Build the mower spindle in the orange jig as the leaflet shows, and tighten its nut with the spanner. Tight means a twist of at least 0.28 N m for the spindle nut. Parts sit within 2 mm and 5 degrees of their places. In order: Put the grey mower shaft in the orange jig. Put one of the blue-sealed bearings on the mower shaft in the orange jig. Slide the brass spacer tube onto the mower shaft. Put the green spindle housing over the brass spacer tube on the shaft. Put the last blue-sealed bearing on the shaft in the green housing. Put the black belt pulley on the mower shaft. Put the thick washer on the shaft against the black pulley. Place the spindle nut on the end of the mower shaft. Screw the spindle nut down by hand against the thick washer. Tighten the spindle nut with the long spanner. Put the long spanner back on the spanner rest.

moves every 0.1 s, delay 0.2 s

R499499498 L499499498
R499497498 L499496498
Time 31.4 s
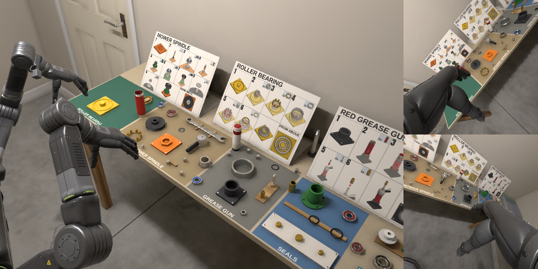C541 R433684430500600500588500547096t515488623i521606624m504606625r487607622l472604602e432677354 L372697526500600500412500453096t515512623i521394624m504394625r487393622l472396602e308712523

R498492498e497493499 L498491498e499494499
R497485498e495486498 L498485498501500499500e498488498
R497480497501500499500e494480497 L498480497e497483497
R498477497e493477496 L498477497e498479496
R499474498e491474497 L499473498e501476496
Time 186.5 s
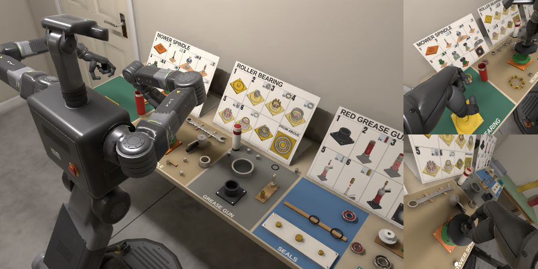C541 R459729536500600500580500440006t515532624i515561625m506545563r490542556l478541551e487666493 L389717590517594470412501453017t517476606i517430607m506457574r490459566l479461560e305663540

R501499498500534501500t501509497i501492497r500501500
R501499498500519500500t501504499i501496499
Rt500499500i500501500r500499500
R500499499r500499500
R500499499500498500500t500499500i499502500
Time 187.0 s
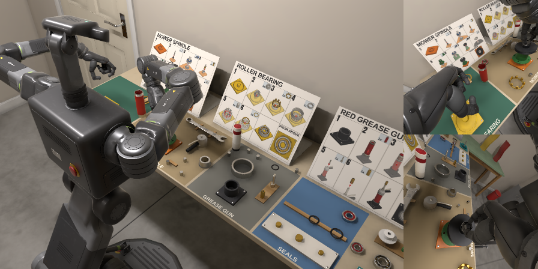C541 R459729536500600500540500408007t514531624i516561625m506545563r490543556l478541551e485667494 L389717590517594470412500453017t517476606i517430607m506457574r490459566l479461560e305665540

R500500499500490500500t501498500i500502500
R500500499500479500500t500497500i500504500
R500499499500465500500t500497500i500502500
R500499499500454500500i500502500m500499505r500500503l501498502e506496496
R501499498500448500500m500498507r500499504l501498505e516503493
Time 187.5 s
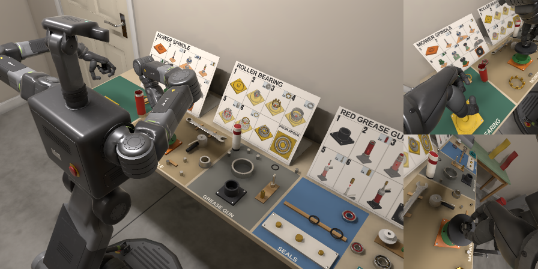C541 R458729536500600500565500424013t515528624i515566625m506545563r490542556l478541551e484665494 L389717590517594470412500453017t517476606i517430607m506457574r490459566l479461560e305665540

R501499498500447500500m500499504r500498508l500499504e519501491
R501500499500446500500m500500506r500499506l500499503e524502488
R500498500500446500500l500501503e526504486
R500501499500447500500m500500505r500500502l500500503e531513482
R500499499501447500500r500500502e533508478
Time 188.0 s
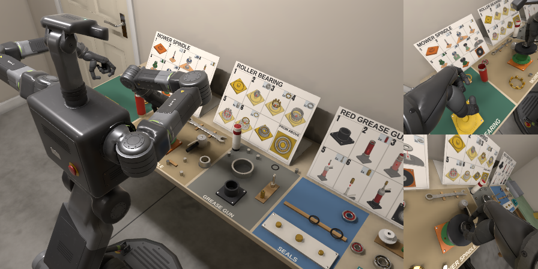C541 R459729536500600500599500511013t514527624i516567625m506543571r490540564l478539556e496666488 L389717590517594470412501453017t517476606i517430607m506457574r490459566l479461560e305664540

R501499499500446500500l500500502
R501498499500447500500
R501499499500447501500l501500501
R501499499500447501500
R502499499500449501500
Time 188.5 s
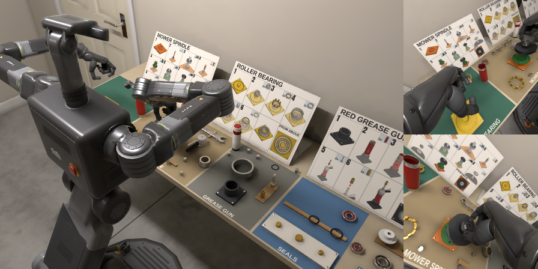C541 R458729536500600500545500589013t514527624i516567625m506543573r490540566l478540559e515665473 L389717590517594470412501453017t517476606i517430607m506457574r490459566l479461560e305664540

R501500499500451501500
R501500500500457501500t501505500i500496500m500501501
R501499500501467501500
R502498501501479501500t501505500i500496500
R502499500500490501500t500504500i500496500
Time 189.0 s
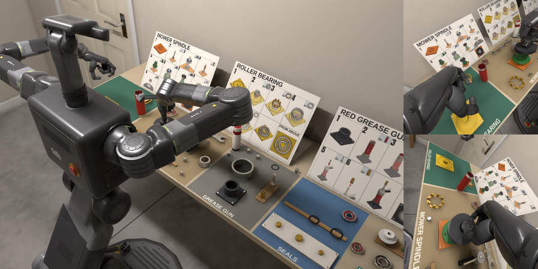C541 R458729535501600500470500595011t515529624i516565625m506543574r490540566l479540559e523662462 L389717590517594470412500453017t517476606i517430607m506457574r490459566l479461560e305664540

Rt500501500i499500500
Rt500504499i500496499m500500499r500500499
Rt500508497i501492497m500500497r500500497l500500498
Rt501511496i502489496
R501499500m500500497r500500497l501500497
R501499499500505500500i502489497m500500497r500500497
R500499499500516500500t500511497m500500497l501501498
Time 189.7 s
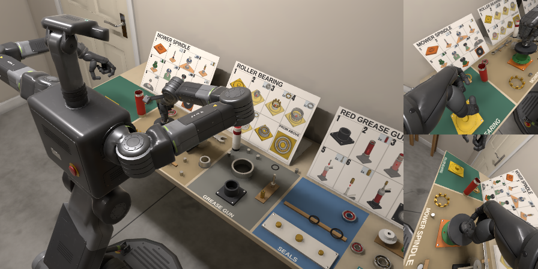C541 R458729536500600500457500590005t515533624i516562625m506544572r490540563l479540557e524661460 L389717590517594470412500453017t517476606i517430607m506457574r490459566l479461560e305664540

R500499499500530500500m500500497r500500497l500500498e495515508
R500499499500543500500m500500497l500500498e489522518
R501499499500551500500t502511497i501490497m500500497r500501497l500500498 Le500500500
R500499500500554500500
R500499500500555499500m500500497r500501498l500501498
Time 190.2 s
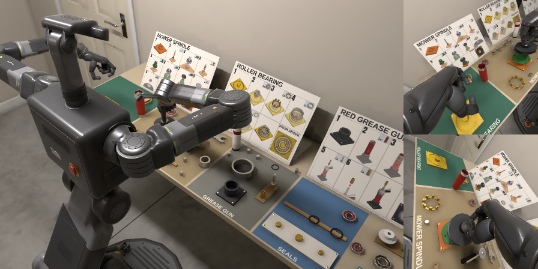C541 R458729535499600500506500600005t514533624i516562625m507544567r490540560l479540554e520668466 L389717590517594470412501453017t517476606i517430607m506457574r490459566l479461560e305663540

R500499499500555499500e460499540
R500499499500554499500m500500497r500501498l500501498
R501499499499554499500
R501499499499555499500
R501499499499555499500m500501500r499501499e463499523
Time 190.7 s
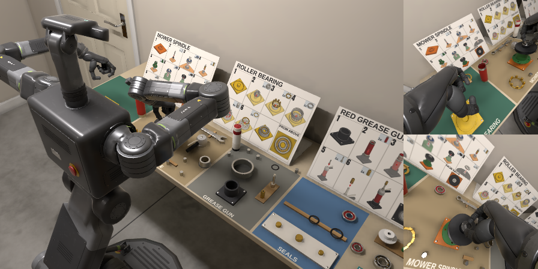C541 R458729536499600501586500550005t515533624i516562625m507544563r490542557l478541551e503671484 L389717590517594470412500453017t517476606i517430607m506457574r490459566l479461560e305664540

R500499499499554500500e466481519
R501499499500555500500e467478517
R501499499500553500500e474488512
R501499499500553500500e479494509
R500499499500548500500e485499506
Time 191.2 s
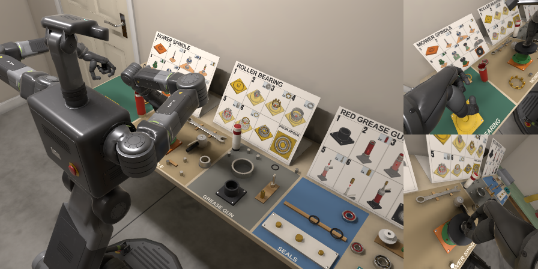C541 R458729536501600500589500454006t515533624i516562625m507545563r490542556l478541551e487666493 L389717590517594470412500453017t517476606i517430607m506457574r490459566l479461560e305664540

R500499499500538500500
R501499498500523501500t501505499i500495499
R501499498500509501500t500499500i500499500
Ri500501500
Rt500499500i500502500
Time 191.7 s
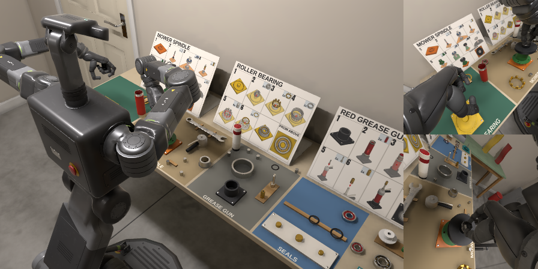C541 R458729536500600500541500409007t515532624i515562625m507545563r490542556l478541551e484667494 L389717590517594470412500453017t517476606i517430607m506457574r490459566l479461560e305664540

R500499499500493500500t500498500i500502500
R500499499500482500500t500497500i500503500
R501499498500469500500i500502500
R501499498500457500500t501497500m500498503r500500503l500500503e506497497
R501499499500450500500i500501500m500500506r500499504l500499503e512502495
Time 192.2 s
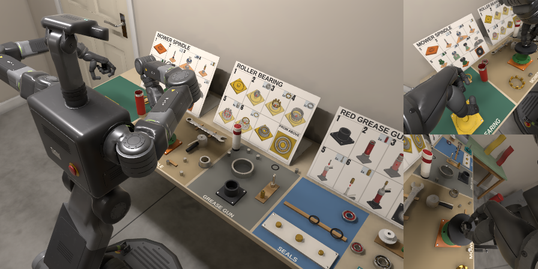C541 R458730536500600500556500417012t514529624i515566625m507545563r490542556l478541551e484665494 L389717590517594470412500453017t517476606i517430607m506457574r490459566l479461560e305664540

R500499499500447501500m499500507r500498507l501498506e518502492
R501499499500446500500m500498505r500500504l500499504e521501490
R500499499500446500500m500498504r500500504l500500503e525503487
R500499499500447500500m500499504r500500502l500500502e530510483
R501500499501447500500m500500502r500500502e534511478
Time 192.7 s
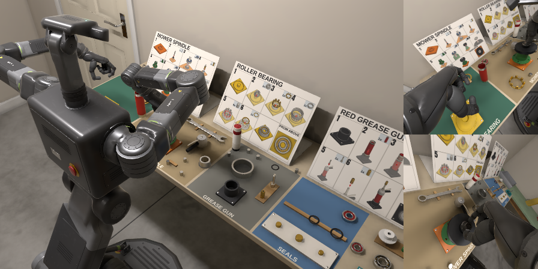C541 R458729536500600500600500496013t515527624i516567625m506543570r490541562l478540557e495666489 L389717590517594470412500453017t517476606i517430607m506457574r490459566l479461560e305664540

R501499499501447500500m500501502r500500502
R501499499500446500500l501500501
R501500499500446500500r500499501e535493467
R501499499500447501500r500499501
R501500499500448501500l500499501
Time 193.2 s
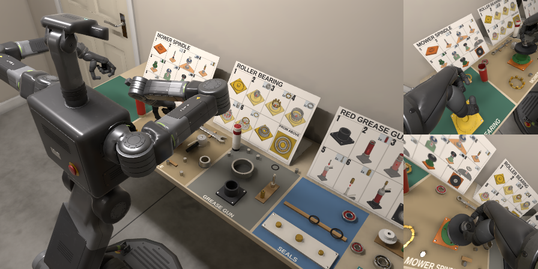C541 R458729536500600500566500575013t515527624i516567625m507543574r490541565l478540558e510666478 L389717590517594470412500453017t517476606i517430607m506457574r490459566l479461560e305663540

R501499499500451501500
R501499500500455501500t500503500i500497500
R501499500500464501500t500505500i500496500
R502499501500474501500i500495500
R502499500500486501500t500504500i500495500
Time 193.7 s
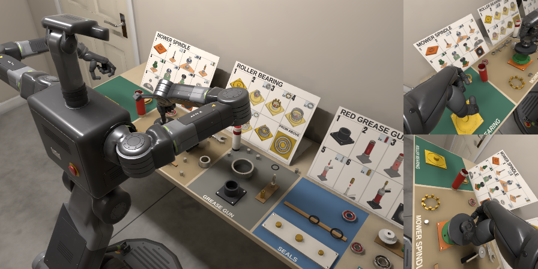C541 R458729535501600500474500596012t515528624i516566625m507543574r490540566l478539560e524662461 L389717590517594470412501453017t517476606i517430607m506457574r490459566l479461560e305664540

R501499500500495501500t499504500i500495500
Rt500501499i500498499
Rt500506498i501494498m500500499r500500499l501500499
Rt501510497i502490497m500500497r500500497l501500497
R501499499t501511497i502489497
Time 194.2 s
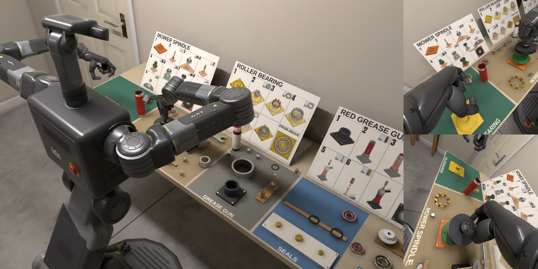C541 R458729536500600500457500590007t515531625i515562626m507543574r490540566l478539560e524662460 L389717590517594470412500453017t517476606i517430607m506457574r490459566l479461560e305664540

R501499499500503500500m500500497r500500497
R501499499500513500500t501511497m500500497r500500497l501501497
R500499498500526500500m500500497e497509507 Le500500500
R500499499500540500500m500500497r500500497e491520515
R501499499500549500500m500500497r500501497l500500498 Le500501500
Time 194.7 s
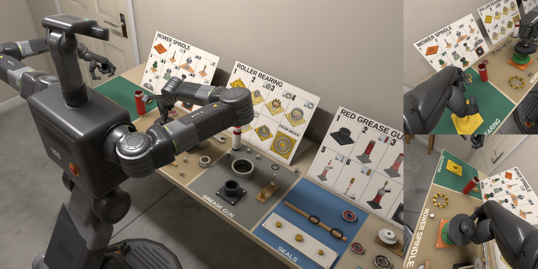C541 R458729536500600500464500593006t515532624i516561625m507544570r490540562l479539556e524662461 L389717590517594470412500453017t517476606i517430607m506457574r490459566l479461560e305664540

R501499499501554500500
R501500499500555499500m500500497r500501497l500500498
R501499499499555499500e462499540
R501499499499555499500
R501499499500555499500m500501498r500501499l500501499
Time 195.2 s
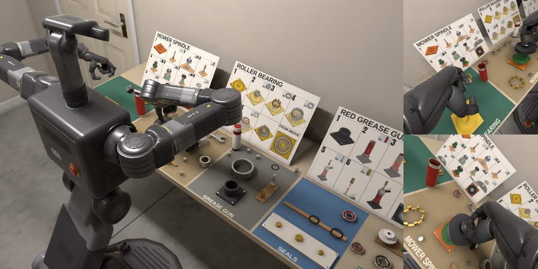C541 R458730536499600500556501583006t515532624i516561625m507544565r490541558l479540553e512669477 L389717590517594470412500453017t517476606i517430607m506457574r490459566l479461560e305664540

R501499498500555499500
R501499498499555499500e463504524
R501499498498553500500t502511497r499501499l500501499e466486520
R501499498499554500500e468479517
R500499498500555500500e471483514
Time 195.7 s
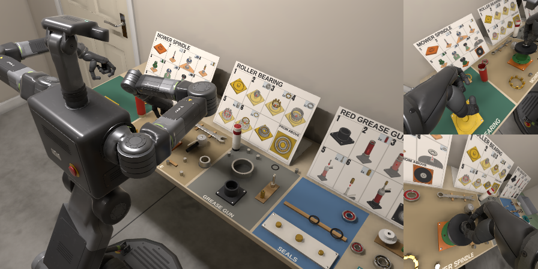C541 R459730536500600500600500498006t515532624i516561625m507545563r490542557l478541551e494670490 L389717590517594470412501453017t517476606i517430607m506457574r490459566l479461560e305664540

R500499499500555500500e477492510
R501499499500550500500e484499507
R501499498500540500500
R501499498500528500500t501507498i500493498e495504503
R501499499500514500500t500502500i500498500
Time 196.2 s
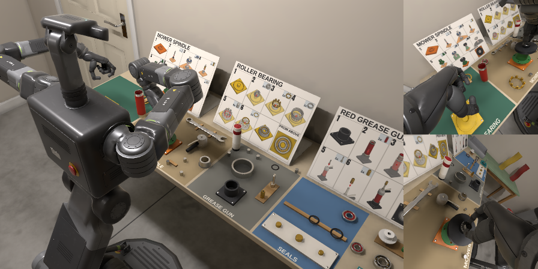C541 R458730536500600500562500422006t515532624i516561625m507545563r490542556l478542551e485666494 L389717590517594470412500453017t517476606i517430607m506457574r490459566l479461560e305664540

R500499499500503500500t500499500i500501500
Rt500499500i500502500
R500499499500495501500t500498500i500502500
R501499499500486501500t500498500i500503500
R501499499500474500500t500497500i500503500
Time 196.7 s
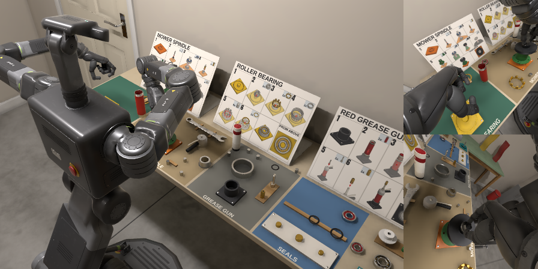C541 R458730536501600500541499409009t515530624i516563626m507545563r490542556l478542551e484667494 L389717590517594470412500453017t517476606i517430607m506457574r490459566l479461560e305664540

R501499498500460500500i500503500m500499503r500498502l500499501e503497499 Le500499500
R500499499500451500500m500499506r500498506l501498505e509500496
R500499499500448500500i499501500l500499504e514502494
R500499499500446500500m499500506l500499503e521504490
R500500499500446500500m499500503r500500502l500500502e526507487
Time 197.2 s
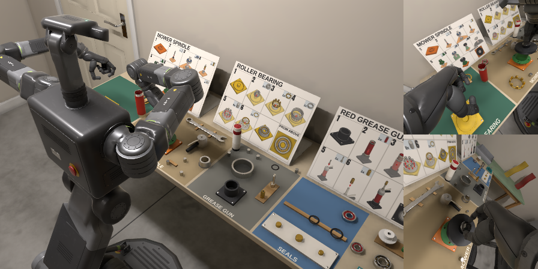C541 R458730536500600499588500452013t515527624i516567626m507543567r490540560l478540554e489666492 L389717590517594470412501453017t517476606i517430607m506457574r490459566l479461560e305664540

R501500499501447500500r500500502e529506484
R501499499501447500500m500500502l501500502e532507480
R501498499500447500500r500500502
R501499499500447500500m500500502r500500502l501500502e533493473
R501500499500446500500m500500502r500500502
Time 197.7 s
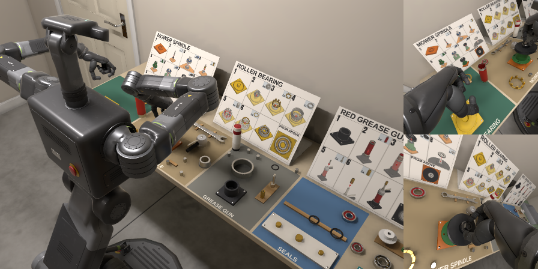C541 R458729536500600500588500547014t515527624i515567626m506543571r490540563l478540557e505668482 L389717590517594470412501453017t517476606i517430607m506457574r490459566l479461560e305664540

R500500499500446501500l500500502
R501500499500447501500
R501499499500449501500m500501501
R502499499500452501500t500503500i500496500
R502499500500462501500t500505500i500494500
